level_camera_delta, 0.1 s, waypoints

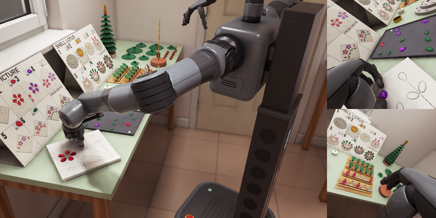R 170 359 1471, 0 100 -1, -83 0 55, 96, tips 17 -13 122, 29 106 123, 6 107 125, -18 107 121. L -306 678 891, 7 100 4, 54 0 -84, 11, tips 17 -26 108, 25 -63 109, 6 -45 66, -13 -42 59. Camera 1455, 1 50 86, 100 -3 0

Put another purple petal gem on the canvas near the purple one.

R500500500501500500500t500500500 L500488500500500500499t500499500i500499500m500501506r500501506
